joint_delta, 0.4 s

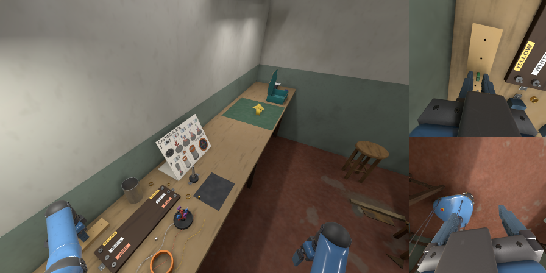R joints 33 -1 111 0 -110 -33, 368 -402 121, 0 0 -100, 0 -100 0, 94. L joints 43 33 51 0 -84 -71, 473 583 53, 0 0 -100, -47 -88 0, 22. Torso joints 830. Base. Camera 117 1 911, 80 1 -60, 2 -100 0

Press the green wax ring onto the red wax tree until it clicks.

L499505471499524499500 B500500500
